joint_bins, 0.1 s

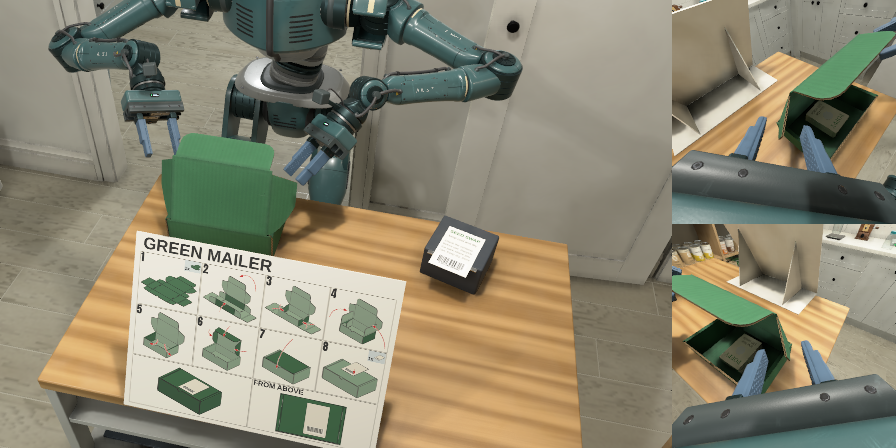R joints 42 53 -43 131 40 -61 19, 490 -131 1049, 74 44 -51, 62 -75 25, 48. L joints 73 65 -75 126 57 -42 10, 497 145 1053, 65 -52 -55, -74 -59 -33, 48. Torso joints 413. Base. Camera 1468 366 1895, -71 -10 -70, -19 98 5

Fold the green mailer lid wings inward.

130 122 126 122 126 128 126 111 127 123 127 124 125 128 129 112 128 128 128 128
